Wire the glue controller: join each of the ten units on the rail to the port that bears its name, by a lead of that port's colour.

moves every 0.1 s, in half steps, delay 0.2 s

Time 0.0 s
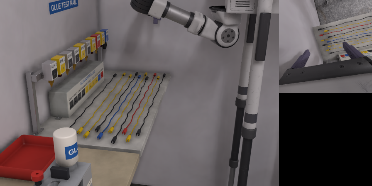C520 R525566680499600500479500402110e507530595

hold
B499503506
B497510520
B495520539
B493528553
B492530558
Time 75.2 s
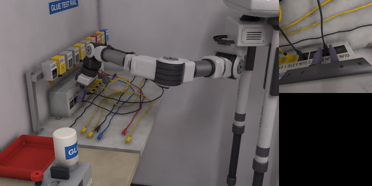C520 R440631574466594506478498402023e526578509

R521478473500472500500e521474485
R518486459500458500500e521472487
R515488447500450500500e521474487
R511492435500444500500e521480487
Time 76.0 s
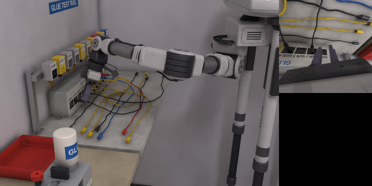C520 R446624557466593488530498405023e534570503

R493514411500440498500e504502496
R489518411500442500500e498504500
R485522411498442500500e496506502
R482524419498446500500e488510507
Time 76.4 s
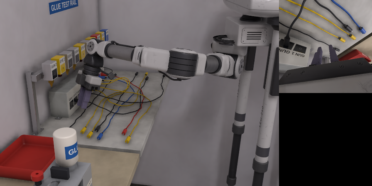C520 R445626540475594475566498425023e535570503

R482524431498454500500e485512509
R485522447500464500500
R488516461500472500500
R491510476500484500500
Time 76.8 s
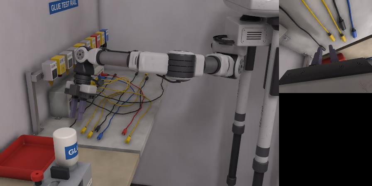C520 R442631524484593467588498452023e532572504

R493504486
hold
hold
hold
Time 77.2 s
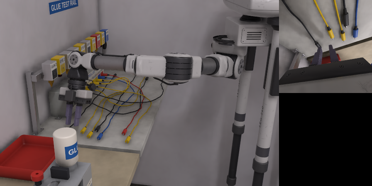C520 R441633519488593466592498461023e531574505

R486504501
R472512501500498500500
R464520502
R466524502
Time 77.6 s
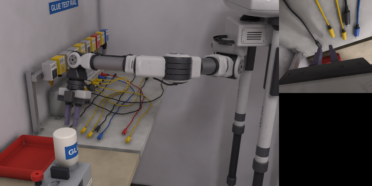C520 R438633519488593466592498461023e529575506

R476528501
R488532501e492510508
R496526500
R498512500500500500477
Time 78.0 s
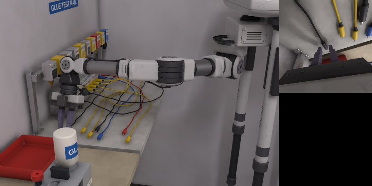C520 R433640520488593465592498462023e525578510

hold
hold
hold
hold
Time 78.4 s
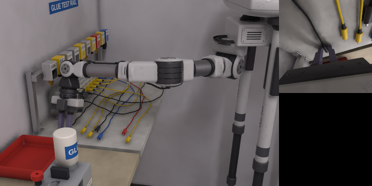C520 R433641520488593466592498462013e525579510

hold
R500498500
R502486500
R508472500500502500500
R524462497500514500500
R540458498500528502500
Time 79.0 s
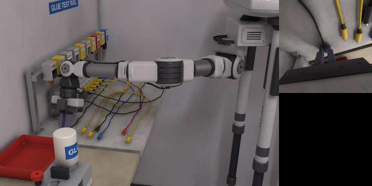C520 R433638520488593466592498462012e525577509

R552456507498542502500
R553456521498552500500e567468453
R548464539500558500500e558472463
R543468552500558500500
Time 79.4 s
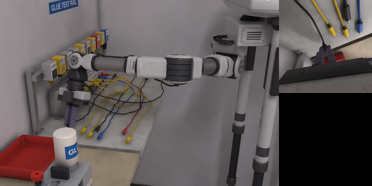C520 R442630521479593469579498439012e536572501

R537476564500558500500
R532482572500560500500
R526490577500560500500e515500491
R522496581500558500500e504504496
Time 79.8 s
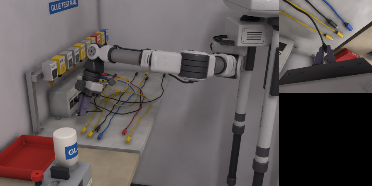C520 R449625532470593479553498415012e544570496

R514502585500558500500e494508502
R504512582500558500500e486520503
R490520574500554500500e476526509
R479528563500548500500e467532514
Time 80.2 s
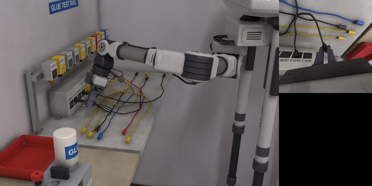C520 R453625550464593494509497400012e544571496

R469532548500538500500e467530516
R466530534500528502500e471524517
R473518519
R484506507
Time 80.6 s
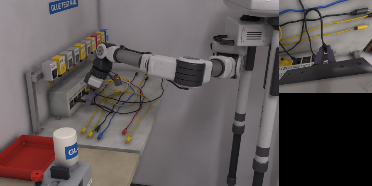C520 R447631560464593505481497402012e537577499

R494498502500500500500
hold
hold
hold
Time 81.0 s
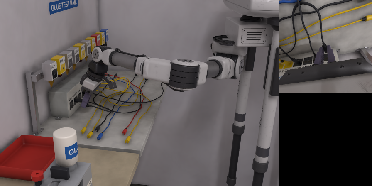C520 R445632561464593505479497402012e536578500

hold
hold
R480500503500502494500
R462502506501502490500
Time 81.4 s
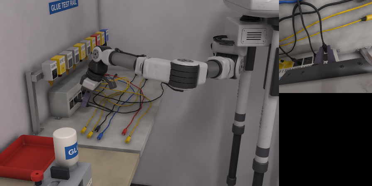C520 R445632561464593505479497402012e536578500

R460502508500502492500
R472502507
R476498505500500502500
R474500505500500504500
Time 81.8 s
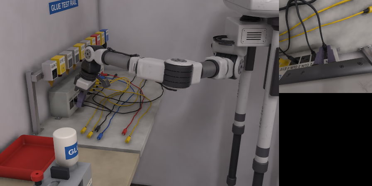C520 R439632562468595506478499403012e530579505

R474500505500500504500e491496510
R478500505502500506500
R482500503
R486500501
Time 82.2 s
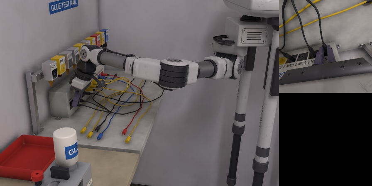C520 R435632563468594506477498403012e527579507

R494500500500500502500
R502500498498500500500
hold
R502500498500500498500
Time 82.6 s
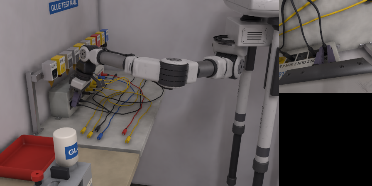C520 R435632563468594506477498403012e528579507

hold
hold
R502500500500500500510
R502500498500500500509
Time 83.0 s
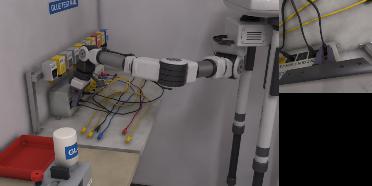C520 R435632563468595506477499403012e527579507

hold
hold
R502498500
R512482499
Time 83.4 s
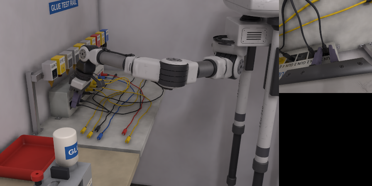C520 R436632563468595506477499403022e528579507

R524466495500498500500
R527464487500486500500
R525476481498472498500
R527482473500458496500e516466493
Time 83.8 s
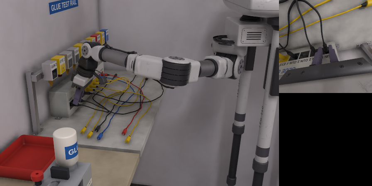C520 R439627562468595505481499402021e530576505

R534482470500450494500
R538482464500444494500
R538488464500442494500
R538494462500442496500e520472493
